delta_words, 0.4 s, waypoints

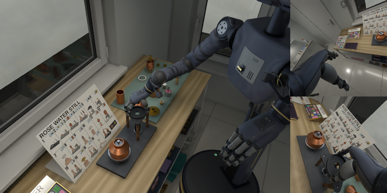R -25 897 887, -1 100 -6, -99 -2 -16, 84, tips 15 -1 126, 23 97 127, 6 99 126, -10 43 56, -22 42 51. L 280 557 410, 0 100 0, 94 0 33, 96, tips 15 12 123, 21 -106 124, 4 -106 125, -13 -107 122, -28 -104 102. Base. Camera 1077, 1 66 75, 100 -2 0

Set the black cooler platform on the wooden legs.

R down 9 close 15t500523501i499492502m500485500r500500500l500500500 L right 0 B500500500
